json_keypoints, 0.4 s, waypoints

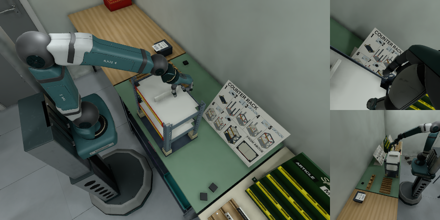R 486 -96 1225, -1 -7 -100, 99 -15 0, 34, tips 16 13 124, 16 80 125, 7 44 74. Base. Camera 164 -531 1908, 25 48 -84, 88 -47 0
{"arm": {"points": [487.6, -87.2, 1344.5, 459.4, -91.4, 1224.9, 512.9, -99.7, 1224.8], "thumb": [15.6, 12.9, 124.1], "index": [15.5, 80.1, 125.3], "middle": [6.7, 43.9, 73.9]}, "base": [0.0, 0.0, 0.000]}

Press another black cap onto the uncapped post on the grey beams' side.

{"arm": {"points": [475.9, -224.8, 1281.9, 441.8, -234.0, 1164.1, 492.9, -251.8, 1163.1], "thumb": [15.7, 13.0, 124.1], "index": [15.5, 79.9, 125.3], "middle": [6.7, 43.9, 74.0]}}
